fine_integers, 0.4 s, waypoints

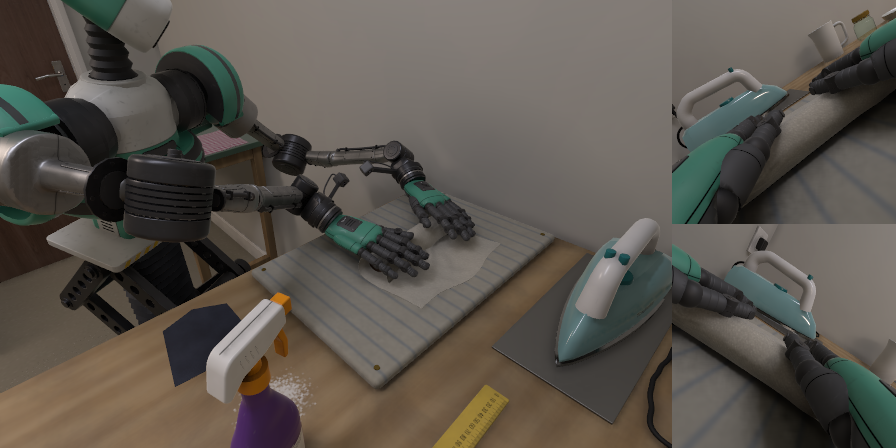R 522 82 -6, 43 4 -90, 87 -27 41, 29, tips 56 104 72, 26 143 97, 4 154 102, -18 142 100, -39 121 88. L 580 201 -6, 21 -38 -90, -71 57 -41, 29, tips 56 -105 73, 26 -143 96, 4 -154 102, -18 -144 98, -39 -122 85. Base. Camera 686 -498 467, -35 78 -52, 92 39 -5
52204,8222,-627,22684,17260,5493,2906,5626,10443,7236,2633,14320,9699,448,15378,10182,-1764,14236,10008,-3947,12095,8781,57990,20093,-629,-12664,27552,-6921,2866,5588,-10482,7265,2649,-14335,9642,406,-15360,10165,-1820,-14428,9801,-3922,-12214,8531,0,0,0

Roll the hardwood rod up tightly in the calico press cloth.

57477,5442,-903,22445,17172,5506,3010,5465,10330,7645,2636,14389,9636,445,15361,10224,-1761,14368,9870,-4038,12233,8553,63240,17545,-874,-12463,27360,-7061,2953,5498,-10376,7568,2642,-14335,9640,398,-15362,10162,-1724,-14494,9682,-4022,-12314,8531,9,-3,1
